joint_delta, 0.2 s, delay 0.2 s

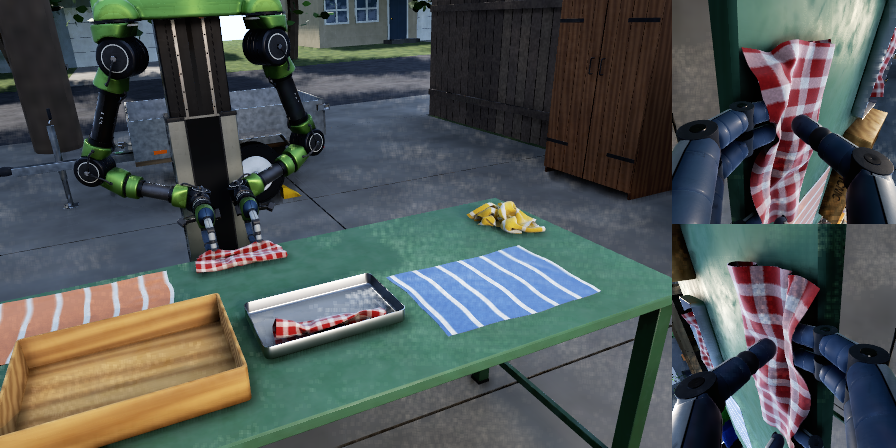R joints -66 -32 108 -96 -67 -74, 361 -77 30, 77 0 -64, -64 0 -77, 11, tips 0 -15 145, 12 13 147, -12 13 147. L joints -66 -29 106 -96 -66 -76, 368 60 32, 77 -1 -64, 64 0 77, 11, tips 0 15 145, 12 -13 146, -12 -14 146. Torso joints 638. Base. Camera 1791 -231 673, -86 33 -39, 38 92 -5

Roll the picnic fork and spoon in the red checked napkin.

R486498500503487500507t500496500i500503499m500503500 L488498501502489500507t500504500i500497501m500496500 B500500500
